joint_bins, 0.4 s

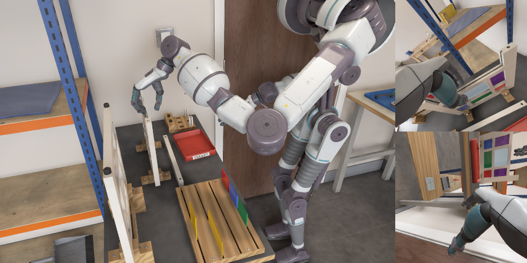R joints -39 6 -5 134 -28 -38 -25, 300 -269 -20, 37 -63 -69, 86 52 -1, 119, tips 21 -14 152, 30 130 154, 6 130 154. L joints 60 28 -51 106 28 -96 58, 714 68 260, 1 0 -100, -99 -12 -1, 32, tips 21 -32 153, 30 -84 155, 6 -84 155. Torso joints 568. Base. Camera 642 1110 774, -9 -85 -53, -99 13 -4

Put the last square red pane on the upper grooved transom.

128 128 128 128 129 128 128 255 128 128 128 128 128 128 128 128 128 106 159 135 170 130 126 138 69 128 128 128 128 128 128 128 128 128 128 128 128 128
